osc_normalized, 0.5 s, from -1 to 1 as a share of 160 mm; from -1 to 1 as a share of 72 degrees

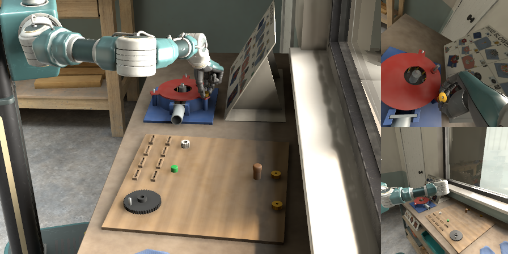R 541 -78 74, -2 1 -100, 67 74 -1, 17, tips 12 30 124, 24 63 125, 6 62 125, -10 42 56, -22 41 51. Base. Camera 152 -1812 906, 17 86 -47, 98 -21 -3

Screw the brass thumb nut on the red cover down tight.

[-0.002, 0.004, 0.000, -0.005, 0.006, -0.598, 0.99, 0.019, 0.036, -0.013, -0.001, -0.016, -0.006, -0.006, -0.019, -0.009, -0.001, 0.007, -0.007, -0.002, 0.006, -0.004, 0.000, 0.000, 0.000]
